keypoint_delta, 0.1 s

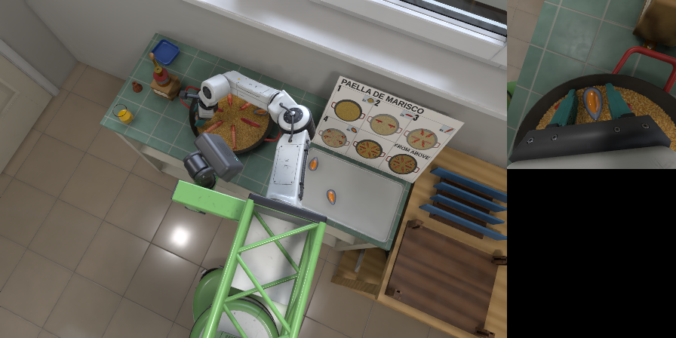R -223 1182 543, -40 91 -4, -11 0 99, 52. Base. Camera 2004, 0 96 27, 100 0 0

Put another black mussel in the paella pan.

R500496500 B500500500
